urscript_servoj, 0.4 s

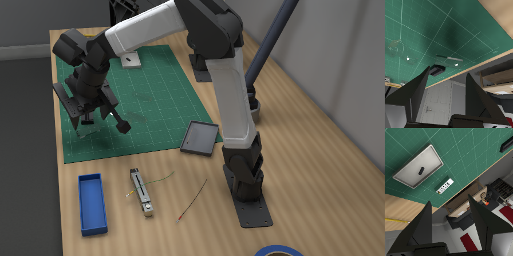R joints -27 -18 126 47 61 -5, 316 -339 118, 55 27 -79, 13 90 40, 75. L joints 31 17 104 30 76 -24, 409 66 48, 27 -44 -85, 85 52 0, 75. Camera 314 953 660, -15 -80 -58, -99 14 6
servoj([-0.4651, -0.3140, 2.1923, 0.8205, 1.0572, -0.0872]) # right
rq_move(0) # right
servoj([0.5339, 0.3013, 1.8153, 0.5299, 1.3269, -0.4274]) # left
rq_move(0) # left

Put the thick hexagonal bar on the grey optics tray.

servoj([0.5341, 0.3156, 1.8259, 0.4927, 1.3212, -0.4298]) # left
